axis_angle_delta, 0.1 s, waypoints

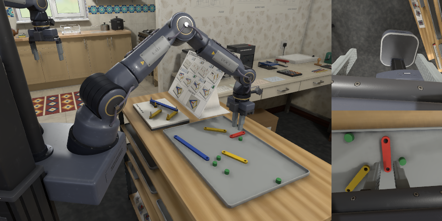R 345 -657 56, 0 0 -100, -81 -58 0, 23. L 402 191 327, 0 0 -100, 0 -100 0, 110. Base. Camera -544 -484 536, 89 14 -42, 14 -99 -2

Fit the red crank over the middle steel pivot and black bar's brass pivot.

right position: -0.1 -0.1 -0.6; rotation: -0.36 -0.12 -0.92 0.9
left position: 0.0 0.1 0.0; rotation: -0.68 -0.73 0.06 0.1
base: 0.0 0.0 0.0
